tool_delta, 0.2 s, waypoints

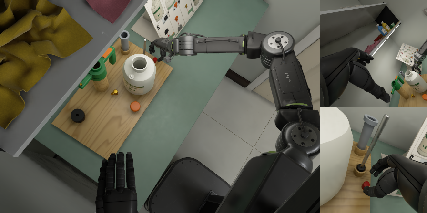R 73 981 512, -21 97 -15, -60 0 80, 34, tips 13 16 104, 20 63 105, 5 63 105, -8 34 55, -18 33 50. L -15 502 2, -3 82 57, 5 57 -82, 81, tips 13 10 103, 18 -89 104, 3 -90 105, -11 -90 102, -24 -88 86. Base. Camera 1039, 9 96 28, 100 -9 0

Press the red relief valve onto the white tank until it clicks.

R496501512500500500498t500502500i500499500m500499500r500500500l500500500 L500500500 B500500500
